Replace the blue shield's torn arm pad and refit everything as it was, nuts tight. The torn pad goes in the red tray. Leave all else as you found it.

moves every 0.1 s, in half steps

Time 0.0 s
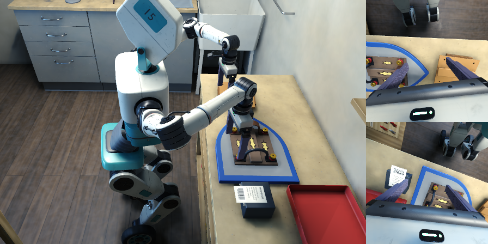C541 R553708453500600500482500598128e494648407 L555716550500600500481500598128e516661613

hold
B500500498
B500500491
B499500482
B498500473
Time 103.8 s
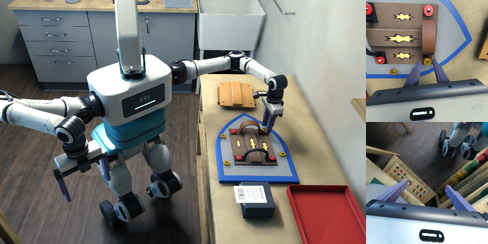C541 R423708401500600500580500560128e356647434 L605740512504600505488496599040e571686576

L508502487525526478500
L506506489520518483500
L503512493509508491500
L500514500
L500508502
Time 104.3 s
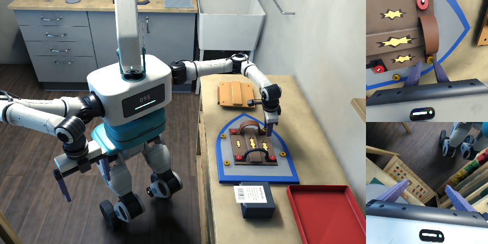C541 R423708401500600500580500560128e356647434 L606742510518597517500483598039e573685570

hold
hold
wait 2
L493504495
L490504487
L501506478e503492479
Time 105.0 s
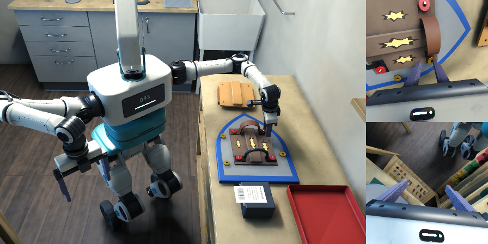C541 R423708401500600500580500560128e356647434 L605742508518597518500482598040e573685569

L517506475
L529506494
L529506518
L507506531
L484506529
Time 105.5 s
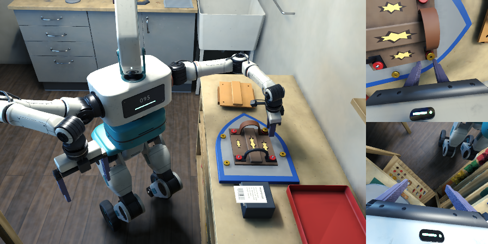C541 R423708401500600500580500560128e356647434 L609742510518597517500483599039e573685568

L471506506
L473506484
L494506471
L516506471
L529506492
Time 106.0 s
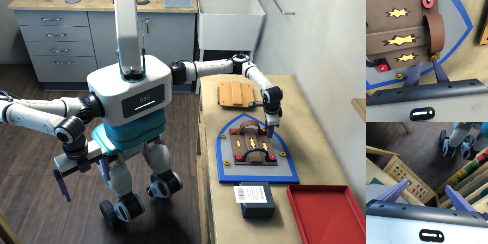C541 R423708401500600500580500560128e356647434 L607742506518597518500482598040e574684566

L529506516
L509506531
L484506529
L471506506
L473506484
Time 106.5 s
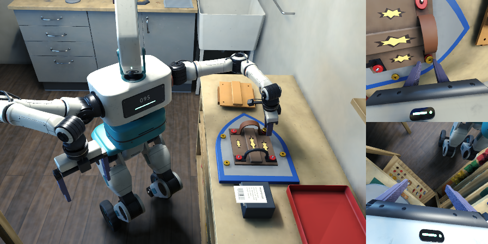C541 R423708401500600500580500560128e356647434 L606742510518597517500482598040e573685570

L494506471
L516506471
L529506492
L529504516
L508504529
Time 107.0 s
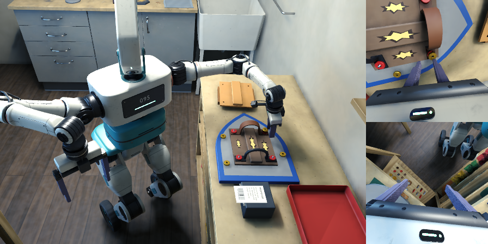C541 R423708401500600500580500560128e356647434 L609742508518597517500482598039e574685566

L484506529
L473506506
L473506484
L493506469
L516504469e504492473
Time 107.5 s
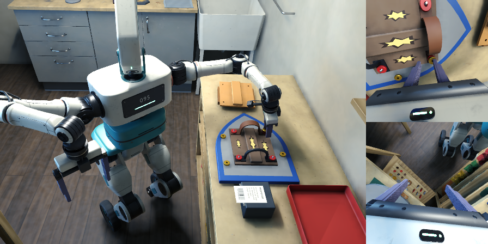C541 R423708401500600500580500560128e356647434 L606742507518597518500482598040e573685568

L529504492
L529504516
L508504529
L484506527
L471506506
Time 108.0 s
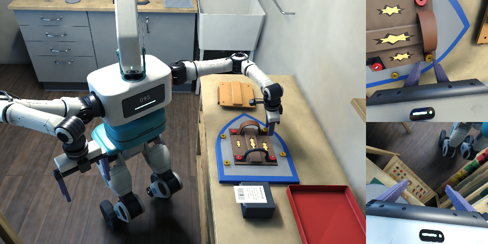C541 R423708401500600500580500560128e356647434 L607742511518597517500483599040e573685570

L473506484
L493506469
L516504469
L529504492
L529504516
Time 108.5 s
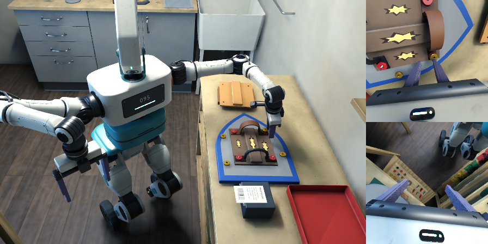C541 R423708401500600500580500560128e356647434 L609742507517597518500482598039e574684566

L506504529
L484504527
L472504504
L473504482
L493504469
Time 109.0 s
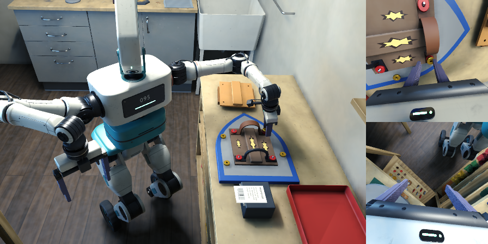C541 R423708401500600500580500560128e356647434 L605742509518597517500482598040e573685569

L518504469
L531504491
L529504516
L506504529
L484504527
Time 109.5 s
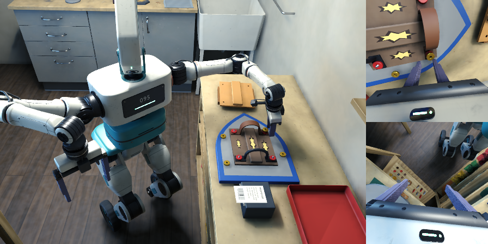C541 R423708401500600500580500560128e356647434 L609742510518597517500483599039e573685568

L471504506
L473504482
L493504469e504490473
L516504469
L531504491
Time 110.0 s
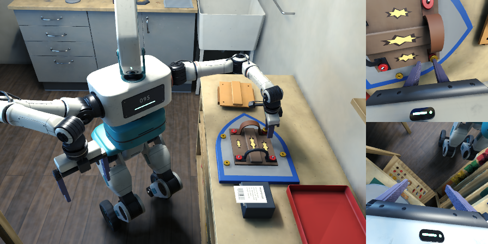C541 R423708401500600500580500560128e356648434 L607742506518597517500482598040e573684566

L529504516
L506504529
L486504528
L480504513
L486506498
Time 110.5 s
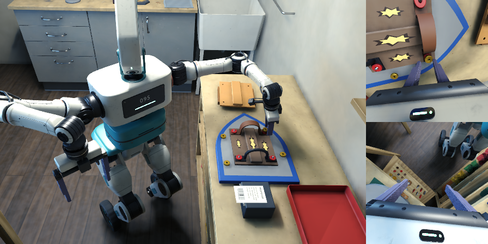C541 R423708401500600500580500560128e356647434 L607742511518597517500483599040e573685571

L493506493
hold
L497504496
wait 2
L488504486
L482504476
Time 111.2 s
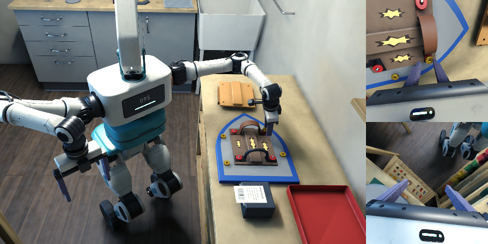C541 R423708401500600500580500560128e356647434 L607742510518597518500482598040e573684570

L496504470
L516504471
L527504492
L527504516
L506504529
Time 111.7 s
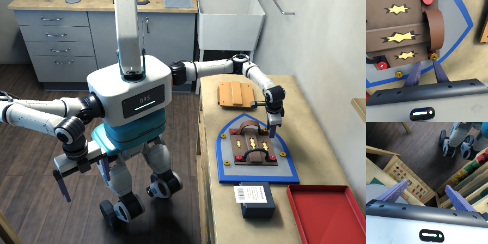C541 R423708401500600500580500560128e356647434 L609742507517597517500482598039e574684566

L484504527
L470504504
L471504482
L491504469
L516504469
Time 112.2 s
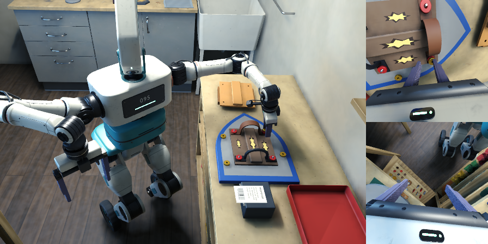C541 R423708401500600500580500560128e356647434 L605742507518597518500482598040e573685567

L529504492
L529504516
L506504527
L484504527
L470504504
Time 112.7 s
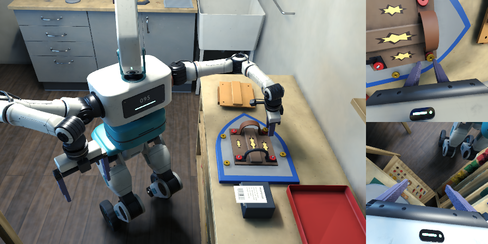C541 R423708401500600500580500560128e356647434 L608741510518597517500483599039e573685570

L473504482
L493504469
L516504469
L529504492
L529504516
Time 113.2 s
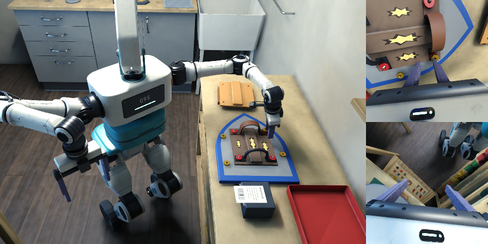C541 R423708401500600500580500560128e356647434 L607741505518597518500482598040e574685565

L506504529e494496531
L484504527
L470504504
L471504482
L493504469
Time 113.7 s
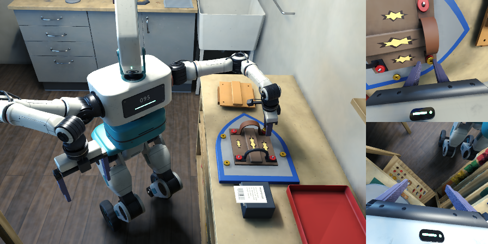C541 R423708401500600500580500560128e356647434 L605741509518597517500482598040e573684569

L516504469
L529502492
L530502514
L515504518
L498502512
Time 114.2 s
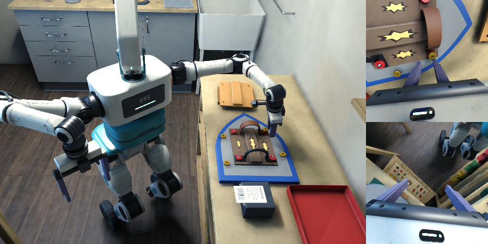C541 R423708401500600500580500560128e356647434 L609741508518597517500483598039e573684567

L495496507
L496488503498500502500
L491484505489500510500
L482490513481500519500
L478498517477500524500
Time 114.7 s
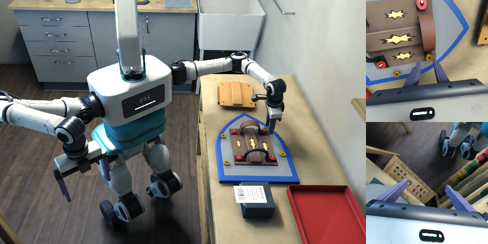C541 R423708401500600500580500560128e356647434 L607739510510599510501490600040e572685573

L480500515479500521500
L489500508488500514500
L496500503
hold
hold
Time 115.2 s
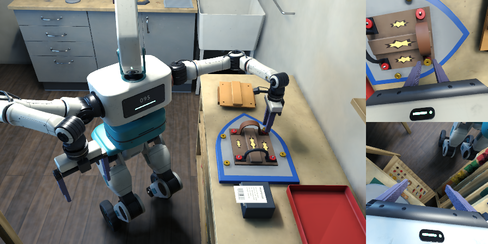C541 R423708401500600500580500560128e356647434 L604739512500600500501500600040e571686578

hold
L500500500500500500461
hold
hold
hold
hold
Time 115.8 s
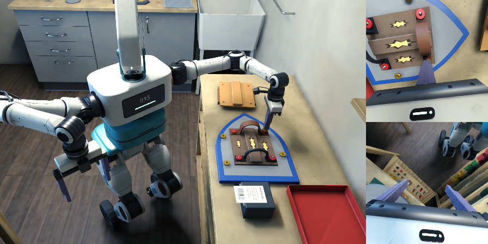C541 R423708401500600500580500560128e356647434 L604739512500600500501500600000e571686578

hold
L500502502500524500500
L500506502500568498500
L500506502500596498500
L500502502502604500500
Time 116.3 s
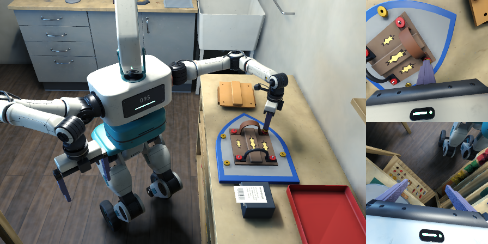C541 R423708401500600500580500560128e356647434 L604740513500600500552500585000e570686579

L500504500502582500500
L500510500500540500500
L500510500500484500500
L500506500500428500500e498496502
L500506500500396500500
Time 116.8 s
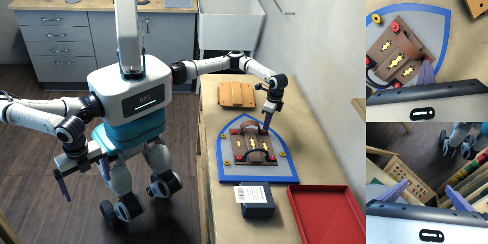C541 R423708401500600500580500560128e356647434 L604741513500600500546500589000e570686579

L500506500500384500500
L500506498500382500500
L502506498500384500500
L502506500498384500500
L502506500498382500500e498496502
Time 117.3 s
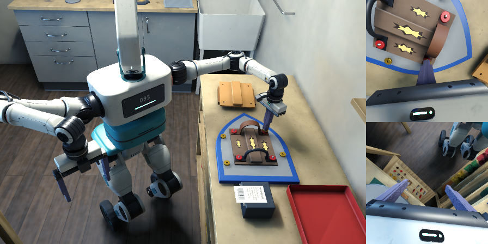C541 R423708401500600500580500560128e356647434 L604741513500600500452500588000e570687579

L502506500500382500500
L502506500500384500500
L500506500500384500500
L500506500500382500500
L500506500500384500500
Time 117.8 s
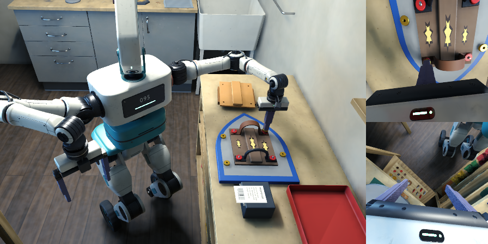C541 R423708401500600500580500560128e356647434 L604741513500600500401500487000e571686579

L500506502500384500500e498496502
L500506502500384500500
L498506500500382500500
L498506500500382500500
L500506500500384500500
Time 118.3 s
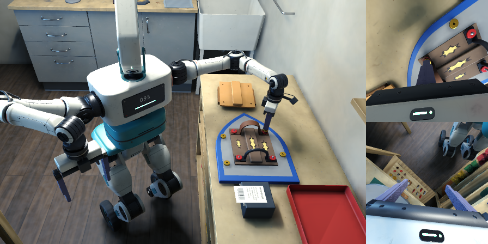C541 R423708401500600500580500560128e356647434 L604741513500600500466500406000e570686579

L500506500500384500500
L500506500500384500500e498496500
L500506498500384500500
L502506498500382500500
L502506500500382500500
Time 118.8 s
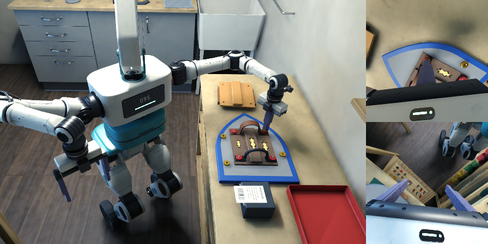C541 R423708401500600500580500560128e356647434 L604741513500600500568500426000e570686579

L502506500500384500500
L500502500500410500500
L500496500500456500500
L500492500500508500500
L500494500500556500500
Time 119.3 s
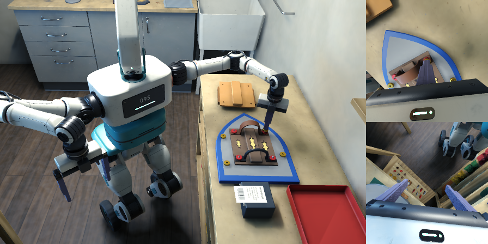C541 R423708401500600500580500560128e356647434 L604740513500600500591500458000e570686579

L500498500500584500500e498496502
L500500500500592500500
L500500500500594500500
L500500500500594500500
L500500500500594500500
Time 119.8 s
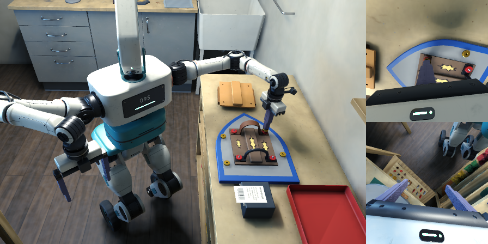C541 R423708401500600500580500560128e356647434 L604740513500600500525500403000e570686579

L500500500500594500500
L500500500500592500500e498496502
L500500500500592500500
L500500500500572500500
L500502500500534500500
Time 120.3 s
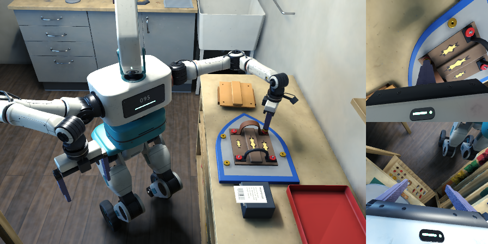C541 R423708401500600500580500560128e356647434 L604740513500600500451500413000e570686579

L500500500
hold
hold
hold
L500500500500500500539
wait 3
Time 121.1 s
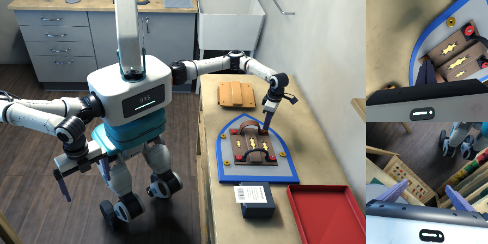C541 R423708401500600500580500560128e356647434 L604740513500600500450500413012e570686579

hold
hold
L500504500
L500512500
L500516500
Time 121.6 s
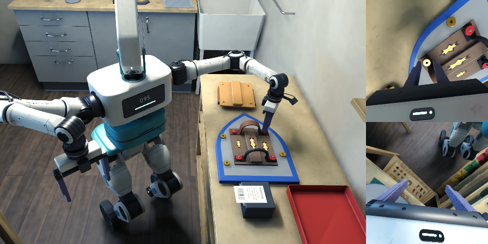C541 R423708401500600500580500560128e356647434 L604741513500600500450500413039e570686579

L500516500
L500512500
hold
hold
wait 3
L502500500500500500461
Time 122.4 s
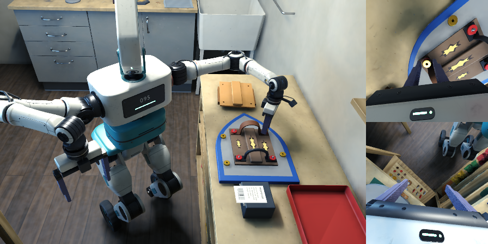C541 R423708401500600500580500560128e356647434 L604743513500600500451500413039e570687579

hold
hold
L500500500500494498500
L500500500498464498500
L500500500498430500500
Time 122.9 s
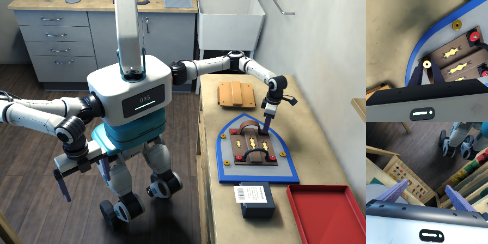C541 R423708401500600500580500560128e356647434 L604743513501600499468500405027e570687580

L500500500500414502500
L500500500500412500500
L500500500500412500500e498492500
L500500500500418500500
L500494500500450500500
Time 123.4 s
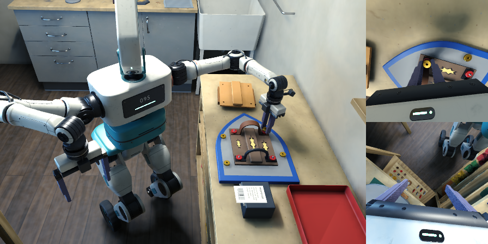C541 R423708401500600500580500560128e356647434 L604743513501600500545500411027e570686579

L500490500500484500500
L500492500
hold
hold
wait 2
L504486499500502500500
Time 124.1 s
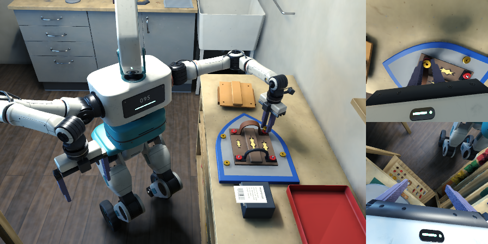C541 R423708401500600500580500560128e356647434 L604742513501600500547500412027e570686579

L509476495500510500500
L524480486500528500500
L539492478500542500500
L547500475500550500500
L547508475500550498500
